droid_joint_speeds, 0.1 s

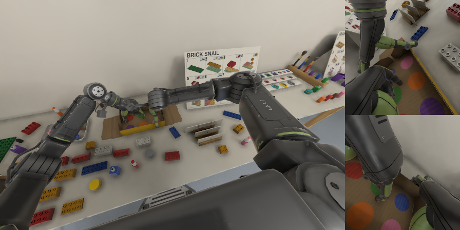R joints 83 24 -97 105 46 -77 88, 494 -25 27, -3 2 -100, 100 1 -3, 96, tips 15 -37 106, 21 131 106, 4 130 108, -13 131 104, -31 124 85. L joints 53 26 -46 85 80 -83 -46, 497 75 28, 0 1 -100, -3 100 1, 48, tips 15 -4 125, 15 -91 126, 6 -44 73, -10 -41 65, -21 -39 59. Torso joints 332. Base. Head -15 51. Camera 93 -20 514, 60 -16 -78, -26 -97 0

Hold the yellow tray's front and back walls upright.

[0.00, 0.00, 0.00, 0.00, 0.00, 0.00, 0.00, 0.00, 0.000, 0.000, 0.000, 0.000, 0.000, 0.000, 0.000, 0.000, 0.000, 0.000, 0.000, 0.000, 0.000, 0.000, 0.000, 0.14, 0.18, 0.19, 0.07, 0.29, -0.25, -0.04, 0.58, 0.006, -0.058, -0.055, 0.000, 0.054, -0.074, 0.000, 0.000, 0.000, 0.000, 0.000, 0.000, 0.000, 0.000, 0.000, 0.000, 0.000, 0.000, 0.00, 0.00, 0.00]
